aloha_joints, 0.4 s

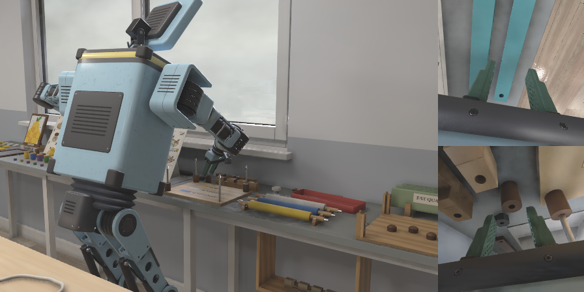R joints 77 5 -64 56 72 -66 -46, 578 42 813, 4 49 -87, -100 8 0, 44. L joints 108 86 -121 121 -108 62 -52, 321 433 819, 0 0 -100, -100 3 0, 44. Torso joints 458. Base. Camera -1097 -1169 1274, 81 56 -16, 57 -82 1
[1.893, 1.494, -2.115, 2.104, -1.890, 1.085, -0.912, 0.40, 1.345, 0.092, -1.119, 0.979, 1.254, -1.155, -0.805, 0.40, 0.458, 0.000, 0.000, 0.000]

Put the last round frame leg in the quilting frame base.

[1.863, 1.479, -2.127, 2.073, -1.905, 1.044, -0.915, 0.40, 1.346, 0.092, -1.120, 0.978, 1.254, -1.155, -0.806, 0.40, 0.458, 0.000, 0.000, 0.000]
